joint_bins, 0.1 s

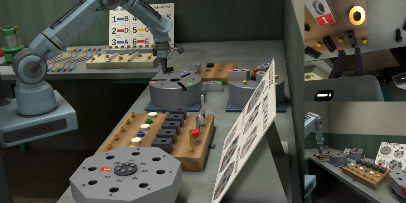R joints 0 53 16 79 -33 59 -135, 664 104 70, 0 0 -100, -64 -77 0, 25. Torso joints 513. Base. Camera -165 -1643 622, 37 86 -35, 90 -43 -9

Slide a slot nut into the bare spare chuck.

128 128 128 128 128 128 128 88 128 128 128 128
